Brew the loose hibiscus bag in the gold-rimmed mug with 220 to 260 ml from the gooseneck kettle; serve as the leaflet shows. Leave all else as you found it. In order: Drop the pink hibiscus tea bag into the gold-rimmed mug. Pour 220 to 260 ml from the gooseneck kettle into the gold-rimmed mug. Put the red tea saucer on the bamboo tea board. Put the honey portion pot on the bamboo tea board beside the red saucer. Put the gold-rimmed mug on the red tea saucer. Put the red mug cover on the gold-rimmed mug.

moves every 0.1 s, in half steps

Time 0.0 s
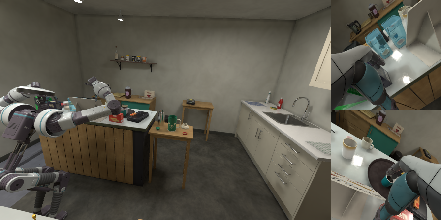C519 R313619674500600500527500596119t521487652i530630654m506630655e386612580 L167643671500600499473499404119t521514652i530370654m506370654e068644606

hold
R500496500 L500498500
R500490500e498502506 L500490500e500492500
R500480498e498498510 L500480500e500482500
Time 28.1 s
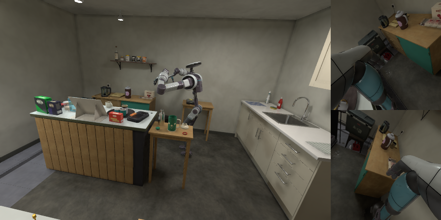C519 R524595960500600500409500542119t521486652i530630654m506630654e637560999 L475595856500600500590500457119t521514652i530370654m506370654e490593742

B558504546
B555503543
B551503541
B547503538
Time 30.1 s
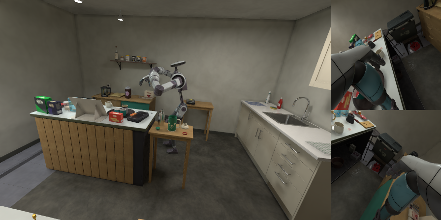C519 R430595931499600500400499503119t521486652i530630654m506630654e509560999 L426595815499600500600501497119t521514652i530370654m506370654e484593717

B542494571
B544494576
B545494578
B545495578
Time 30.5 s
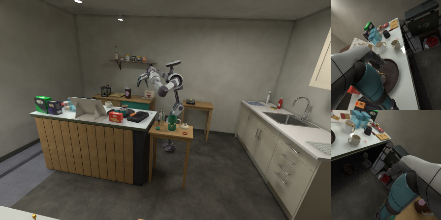C519 R401595904500600500402500482119t521486652i530630654m506630654e457560999 L422595790500600500598500518119t521514652i530370654m506370654e500593706

B544494575
B540494570
B536495562
B530496552
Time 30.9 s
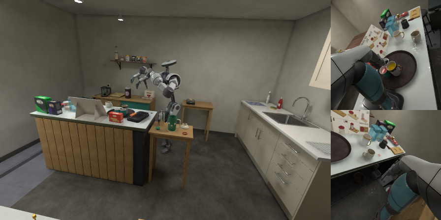C519 R379596872500600500407500462119t521486652i530630654m506630654e411560997 L423595766500600500593500538119t521514652i530370654m506370654e517593700

B523497540
B515497526
B507498512
hold
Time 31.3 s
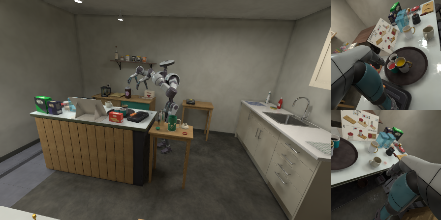C519 R372595858500600500411500454119t521486652i530630654m506630654e393560985 L425595755500600500589500545119t521514652i530370654m506370654e524593698

hold
hold
hold
hold
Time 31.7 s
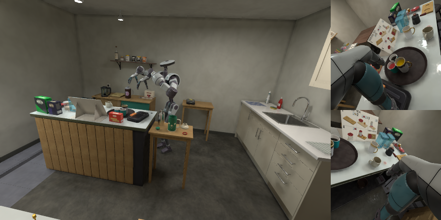C519 R374595859499600500411499454119t521486652i530630654m506630654e394560986 L426595757500600500589500545119t521514652i530370654m506370654e524593698

hold
hold
hold
hold
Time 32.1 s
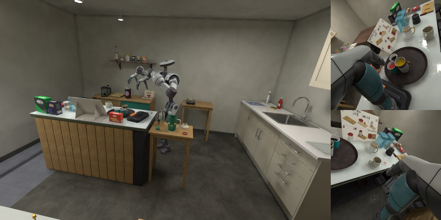C519 R373595859499600500411499454119t521486652i530630654m506630654e393560986 L425595756500600500589500545119t521514652i530370654m506370654e524593698

hold
B500499501
B502497504
B505492508
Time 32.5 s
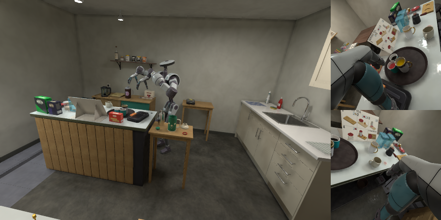C519 R373595859499600500411499454119t521486652i530630654m506630654e393560986 L426595756500600500589500546119t521514652i530370654m506370654e524593699

B508486513
B511481518
B514477523
B517474527
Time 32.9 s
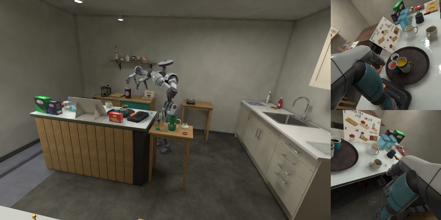C519 R366595856499600500414499450119t521486652i530630654m506630654e380560984 L424595756500600500587500550119t521514652i530370654m506370654e525593703

B519470531
B520467534
B521465536
B523464537
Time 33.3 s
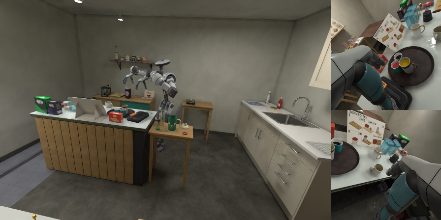C519 R355595849499600500419499442119t521486652i530630654m506630654e356560978 L421595756500600500581500558119t521514652i530370654m506370654e527593713

B524462538
B524462539
B523462539
B523464538
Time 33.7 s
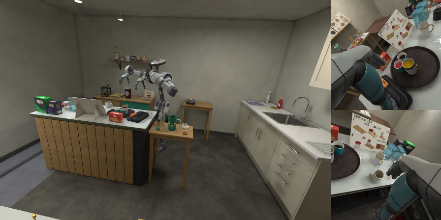C519 R341595841500600500426500433119t521486652i530630654m506630654e328560968 L418595755500600500574500567119t521514652i530370654m506370654e528593724

B522465536
B520467534
B518470531
B516474527
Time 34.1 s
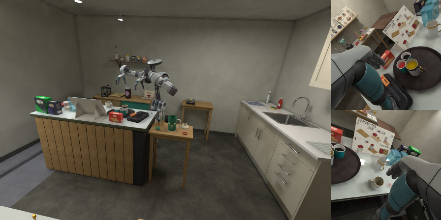C519 R330595831500600500433500426119t521486652i530630654m506630654e305560957 L415595754500600500567500574119t521514652i530370654m506370654e529593734

B514478522
B511482518
B508486514
B505491509
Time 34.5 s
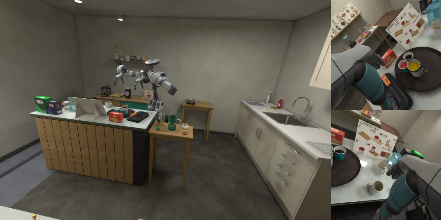C519 R324595826500600500437500422119t521486652i530630654m506630654e292560950 L414595753500600500563500577119t521514652i530370654m506370654e528593740

hold
B501498502
B501495505
B502490509
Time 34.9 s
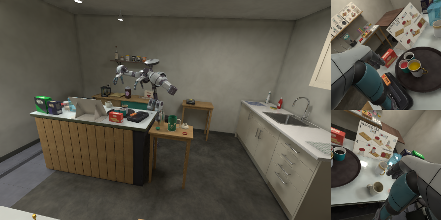C519 R324595825499600500438499422119t521486652i530630654m506630654e290560948 L415595753500600500562500578119t521514652i530370654m506370654e528593741

B504486513
B505482517
B507478520
B507475523
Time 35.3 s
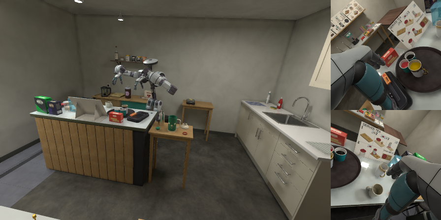C519 R320595822500600500442499419119t521486652i530630654m506630654e281560944 L414595754500600500559500581119t521514652i530370654m506370654e528593748

B508472526
B509469529
B510467531
B511465532
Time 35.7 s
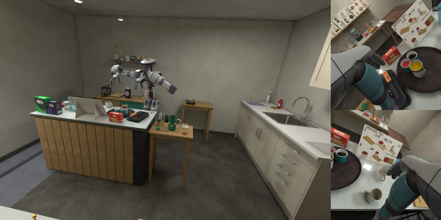C519 R315595816499600500448499414119t521486652i530630654m506630654e265560934 L413595756500600500552500586119t521514652i530370654m506370654e527593759

B511463534
B512461535
B512461537
B512460537
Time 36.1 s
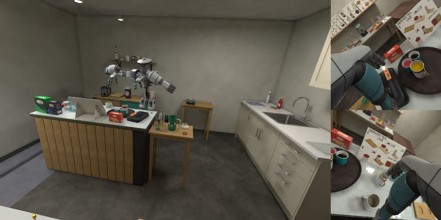C519 R307595808500600500457499410119t521486652i530630654m506630654e246560921 L411595759500600500543500590119t521514652i530370654m506370654e525593773

B512460537
B512461536
B512462536
B511463535
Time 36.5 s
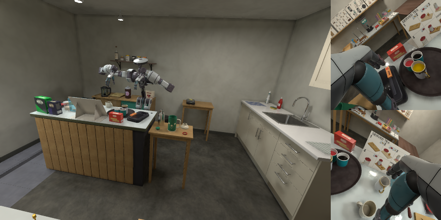C519 R301595799500600500467500406119t521486652i530630654m506630654e228560905 L409595761500600500533500594119t521514652i530370654m506370654e521593787

B510464533
B510466531
B509469529
B509472527
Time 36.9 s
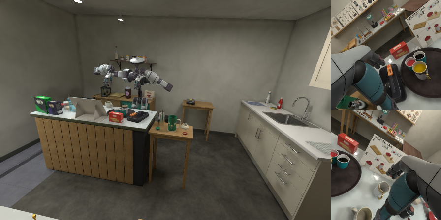C519 R296595791500600500476499403119t521486652i530630654m506630654e214560890 L408595763500600500524500597119t521514652i530370654m506370654e516593799

B507475524
B506478520
B505481517
B504485513
